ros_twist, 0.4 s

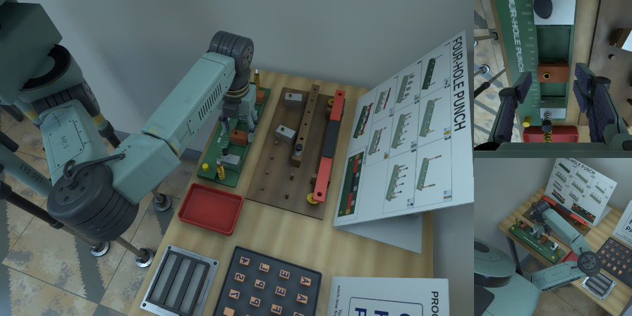R 607 80 68, -1 0 -100, 99 -14 0, 61. Base. Camera 729 -376 687, -15 50 -85, 98 18 -7

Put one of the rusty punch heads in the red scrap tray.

twist: {linear: {x: 0.000, y: 0.000, z: -0.038}, angular: {x: 0.00, y: 0.00, z: 0.00}}
gripper: {position: 0.061}
cmd_vel: {linear: {x: 0.000, y: 0.000}, angular: {z: 0.000}}
